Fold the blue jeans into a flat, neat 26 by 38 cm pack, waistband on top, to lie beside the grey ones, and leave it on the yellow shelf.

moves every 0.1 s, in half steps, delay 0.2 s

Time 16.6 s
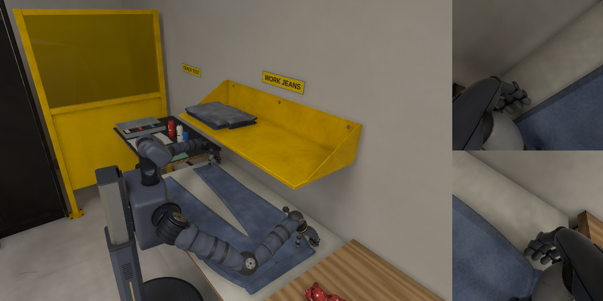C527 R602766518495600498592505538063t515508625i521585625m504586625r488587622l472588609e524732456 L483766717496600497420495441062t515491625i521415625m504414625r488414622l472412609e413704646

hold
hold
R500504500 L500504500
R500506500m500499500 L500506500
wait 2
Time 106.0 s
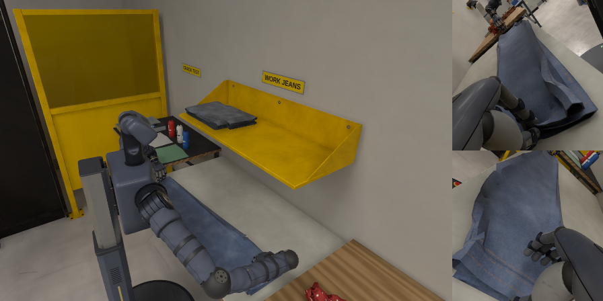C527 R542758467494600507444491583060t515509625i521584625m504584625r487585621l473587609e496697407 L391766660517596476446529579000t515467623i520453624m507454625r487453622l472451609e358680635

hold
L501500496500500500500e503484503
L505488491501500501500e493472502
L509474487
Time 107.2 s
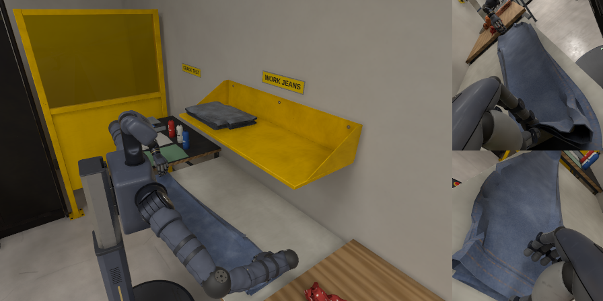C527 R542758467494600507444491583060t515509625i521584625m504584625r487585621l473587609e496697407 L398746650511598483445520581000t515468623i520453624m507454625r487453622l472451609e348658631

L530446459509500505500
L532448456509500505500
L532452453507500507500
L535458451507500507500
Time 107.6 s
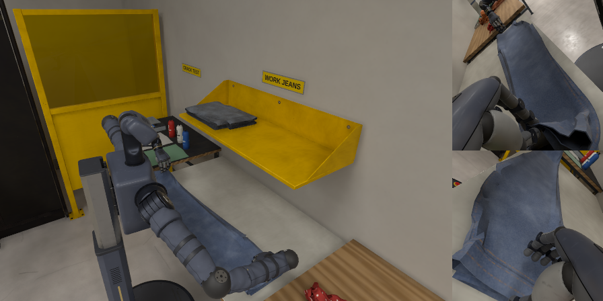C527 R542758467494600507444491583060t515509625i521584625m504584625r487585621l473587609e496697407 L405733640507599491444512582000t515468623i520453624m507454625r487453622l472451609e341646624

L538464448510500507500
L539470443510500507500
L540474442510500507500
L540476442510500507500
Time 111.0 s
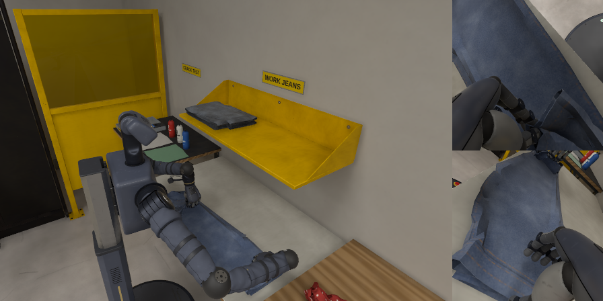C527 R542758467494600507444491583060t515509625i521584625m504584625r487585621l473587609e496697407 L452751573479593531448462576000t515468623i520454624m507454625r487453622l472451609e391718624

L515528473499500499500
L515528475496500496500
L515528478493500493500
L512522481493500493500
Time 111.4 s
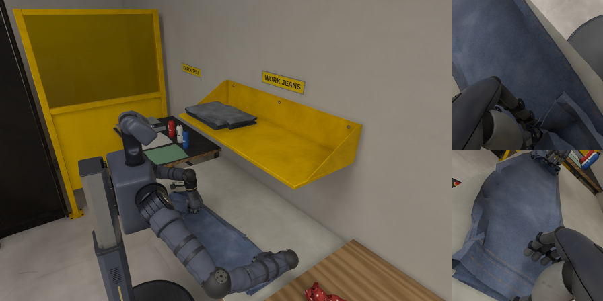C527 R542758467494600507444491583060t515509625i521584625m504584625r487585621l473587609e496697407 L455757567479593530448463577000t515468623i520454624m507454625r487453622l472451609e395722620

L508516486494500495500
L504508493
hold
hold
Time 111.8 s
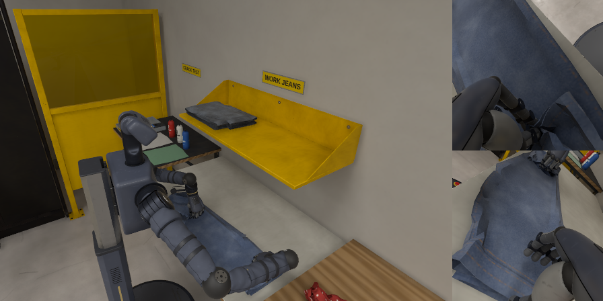C527 R542758467494600507444491583060t515509625i521584625m504584625r487585621l473587609e496697407 L458761563483595526446469578000t515468623i520454624m507454625r487453622l472451609e394725617

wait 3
Lt503475491
Lt502478493i499511495m498504497r500497501l499497501
Lt501493498i501494500m498492500r499486502l498490501
Lt500510501i501479502m499479502r499477501l499478501
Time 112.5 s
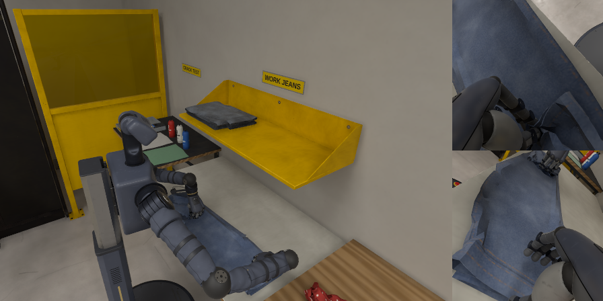C527 R542758467494600507444491583060t515509625i521584625m504584625r487585621l473587609e496697407 L458761563483595526446469578000t515468623i520454624m506454625r487453622l472451609e393725617

Lt500516501i500477501m499478501r500478500l500479500
Lt500517502i499481500m500484500r501488499l501487499
Lt500508500i499489499m499489499r501492499l502492499
Lt500502500l501494499
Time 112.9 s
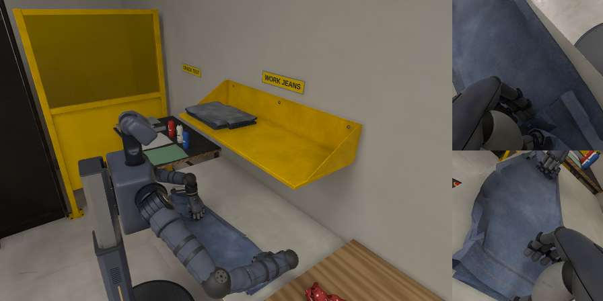C527 R542758467494600507444491583060t515509625i521584625m504584625r487585621l473587609e496697407 L458761563483595526446469578030t515477624i521432626m504433626r487430623l471429610e393725617

hold
Lm500499500
hold
hold
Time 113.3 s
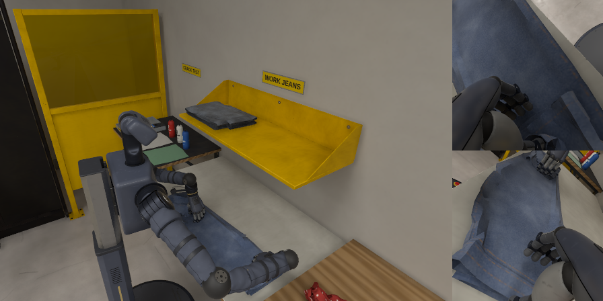C527 R542758467494600507444491583060t515509625i521584625m504584625r487585621l473587609e496697407 L458761563483595526446469578042t515482624i521425625m504425625r487424622l472422609e393725617

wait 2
R500496500 L500496500
R500484500e500482500 L500486500e500482500
R500468500e501466501 L500470500e499466501
R500456500e500456500 L499456501e500456500
R499448501e500454497 L497446500e504456501
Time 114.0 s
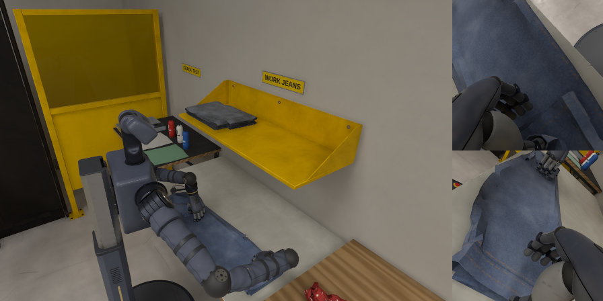C527 R542755467494600507444491583060t515509625i521584625m504584625r487585621l473587609e496694407 L458758563483595526446469578042t515482624i521425625m504425625r487424622l472422609e393721617

R500450500e500456497 L500450500e503458500
R500456500e500458500 L500456500e503458500
R500460500e500460500 L500460500e500458500
R500460500e500460500 L500460500e500458500
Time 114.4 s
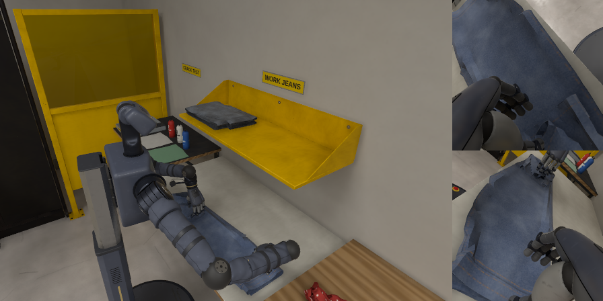C527 R542745467494600507444491583060t515509625i521584625m504584625r487585621l473587609e496686407 L458748563483595526446469578042t515482624i521425625m504425625r487424622l472422609e394714617

R499460499e500460500 L500460500e500460500
R500460500e500460500 L500460500e500460500
R500460500e500460500 L500462500e500460500
R500468500e500464503 L500468500e497462497
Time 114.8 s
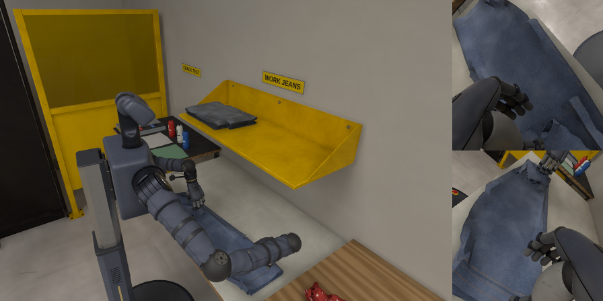C527 R542735467494600507444491583060t515509625i521584625m504584625r487585621l473587609e496675407 L457738563483595526446469578042t515482624i521425625m504425625r487424622l472422609e394703617

R500482500e500472503 L500482500e494470497
L500494500
hold
hold
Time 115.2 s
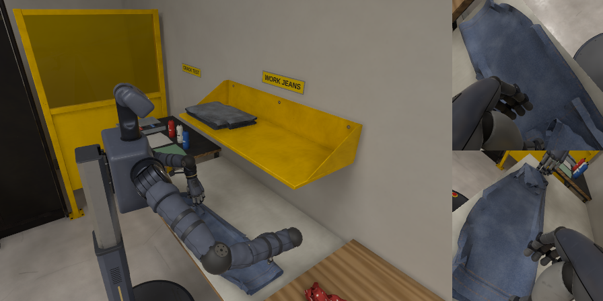C527 R542731467494600507444491583060t515509625i521584625m504584625r487585621l473587609e496670407 L458734563483595526446469578042t515482624i521425625m504425625r487424622l472422609e393698617

hold
hold
L497500503497504500500t500503500i500497500m500497500r500497500l500497500
L497500506496510499500
L496502510494516497500
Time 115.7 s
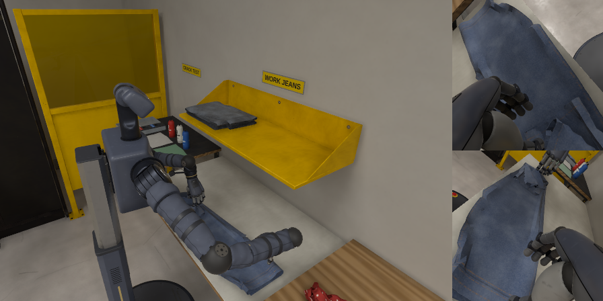C527 R542731467494600507444491583060t515509625i521584625m504584625r487585621l473587609e496670407 L458734563483595526446469578042t515482624i521425625m504425625r487424622l472422609e393697617

L495504514491520498500
L494506519489526498500
L494508521487530496500
L492512523486532495500
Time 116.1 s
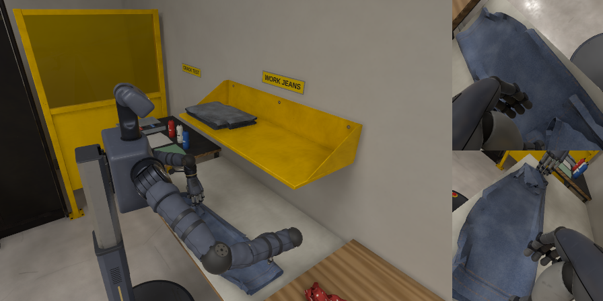C527 R542731467494600507444491583060t515509625i521584625m504584625r487585621l473587609e496670407 L457735566487597522457474586048t515484624i521422625m504422626r487421622l472419609e390694620

L491514522486532495500
L491516522486532495500
L492516523486532495500
L494518521486532498500
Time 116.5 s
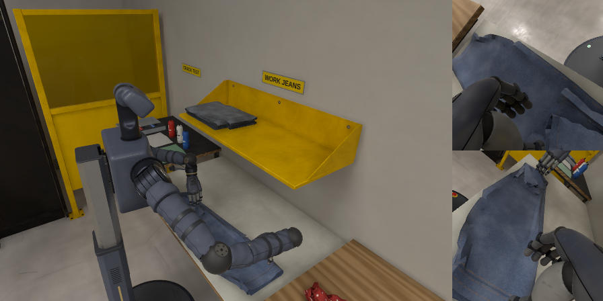C527 R542731467494600507444491583060t515509625i521584625m504584625r487585621l473587609e496670407 L456737569494599515475484596048t515485624i521422625m504422626r487421622l472419609e386691623

L494520521487532499500
L494522521486532501500
L494524521485532502500
L494528521486532503500
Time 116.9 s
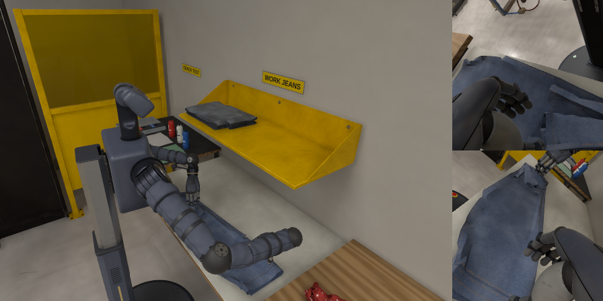C527 R542731467494600507444491583060t515509625i521584625m504584625r487585621l473587609e496670407 L454741574499600505499495600048t515485624i521422625m504422626r487421622l472419609e385689624

L494530521486532503500
L495530517487528502500
L496526513490524502500
L498518511493518502500
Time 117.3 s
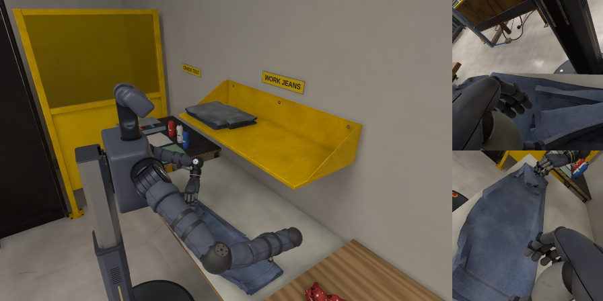C527 R542731467494600507444491583060t515509625i521584625m504584625r487585621l473587609e496670407 L453748578497600493525507596048t515485624i521422625m504422626r487421622l472419609e390691623

L498512509494512500500
L499508504
L499502501500502500500
hold
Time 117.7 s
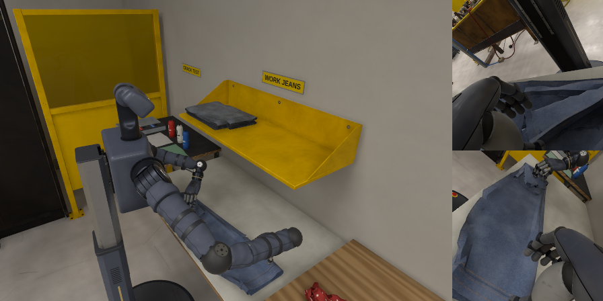C527 R542731467494600507444491583060t515509625i521584625m504584625r487585621l473587609e496670407 L452751580496599488536513592048t515485624i521422625m504422626r487421622l472419609e392692622

hold
L500506500
L497514500
L496522502
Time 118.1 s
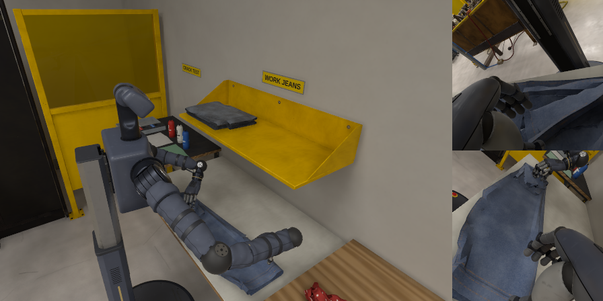C527 R542731467494600507444491583060t515509625i521584625m504584625r487585621l473587609e496670407 L452752581495599488537513592048t515485624i521422625m504422626r487421622l472419609e392692622

L496528502
L496530502
L494528503
L496522502
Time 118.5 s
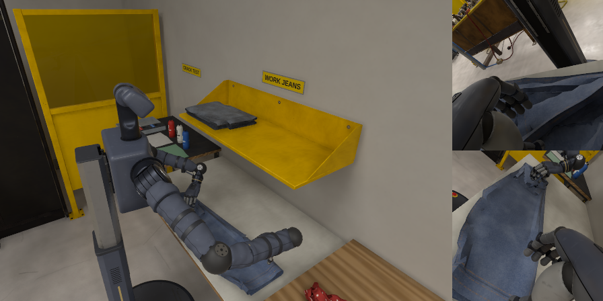C527 R542731467494600507444491583060t515509625i521584625m504584625r487585621l473587609e496670407 L451758581495599488537513592048t515485624i521422625m504422626r487421622l472419609e392694621

L496516502
L497510500
hold
hold
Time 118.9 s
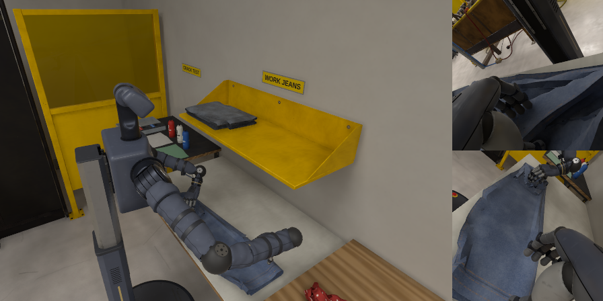C527 R542731467494600507444491583060t515509625i521584625m504584625r487585621l473587609e496670407 L451761581495599488537513592048t515485624i521422625m504422626r487421622l472419609e392694620

hold
Lt500494500i500505500m500505500r500506500l500505500
hold
Lm500505500r500506500l500505500
Lt500495500i500504500m500506500r500506500l500505500
Li500504500r500506500l500505500
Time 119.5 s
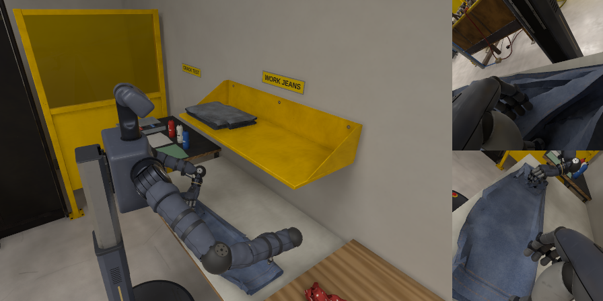C527 R542731467494600507444491583060t515509625i521584625m504584625r487585621l473587609e496670407 L451762581495599488537512592039t515480624i521426625m504426626r487427622l472424609e392694620

Lt500496500i500504500m500506500r500506500l500505500
Lt500496500i501504500m500506500r500506500l500505500
Lt500495500i501504500m500506500r500506499l500505500
Lt500495500i500504500m500506500r500506499l500505500
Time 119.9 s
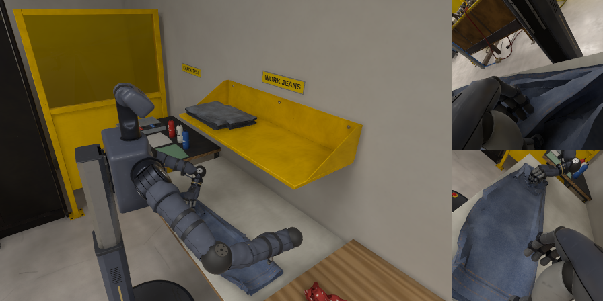C527 R542731467494600507444491583060t515509625i521584625m504584625r487585621l473587609e496670407 L451762581495599488537512592031t515477625i520430625m504432626r487433622l472429609e392694620

Lt500495500i500504500m500506500r500506500l500505500
Lt500495500i500504501m500506500l501505500
Lt500495499i500504500m500506499r500505500l501505500
Lt500494500i500506500m500506500r500506500l500505500
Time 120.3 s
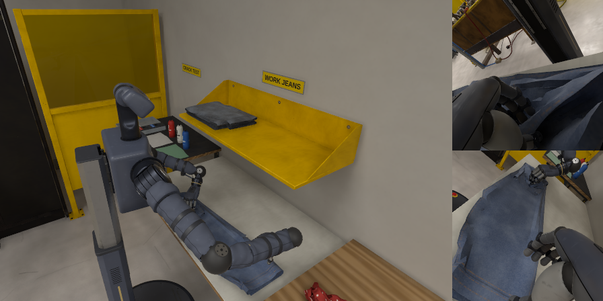C527 R542731467494600507444491583060t515509625i521584625m504584625r487585621l473587609e496670407 L451762581495599488537512592019t515472625i521435625m504440626r487440622l472435609e392694620

Li500506500m500506500r500506500l500505500
Lt500495500i500506500m500506500r500506500l500505500
Lt500494499i500506499m500507499r500506499l500505500
Lt500494499i500507499l500505500
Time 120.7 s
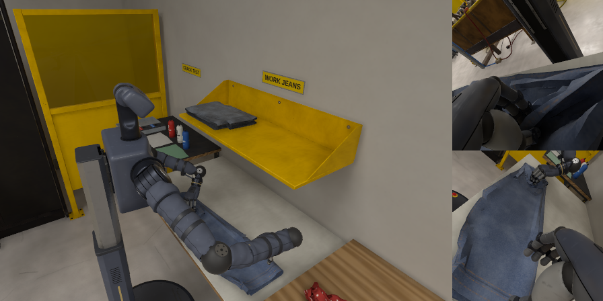C527 R542731467494600507444491583060t515509625i521584625m504584625r487585621l473587609e496670407 L451762581495599488537513592006t515466625i521442626m504447626r487448622l472443609e392694620

Lt500493500l500505500
Lt500498499i500506499r500501500l500505500
Li499507499
Lt500493498i499503499
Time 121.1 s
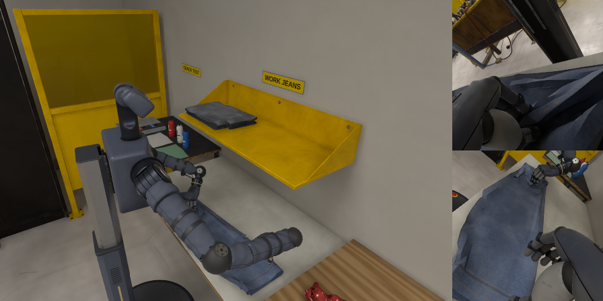C527 R542731467494600507444491583060t515509625i521584625m504584625r487585621l473587609e496670407 L451762581495599488537513592002t515465626i522447626m503450627r487452621l472449609e392694620

Lt501481495i499506497m501506497
Lt502470489i499511495m501508496
Lt504463484i499515493m502511494
Li498515493
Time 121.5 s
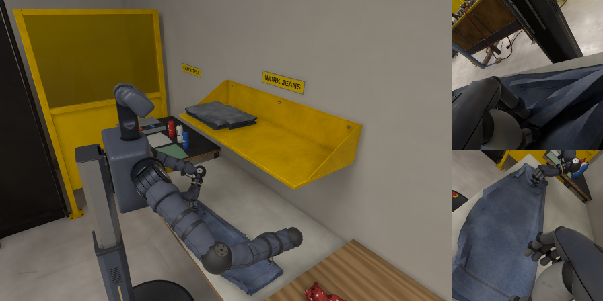C527 R542731467494600507444491583060t515509625i521584625m504584625r487585621l473587609e496670407 L451762581495599488537513592001t515466626i521450625m503450626r487453621l472451609e392694620

Lt504463484i500515493
hold
Li499515493
Li501515493
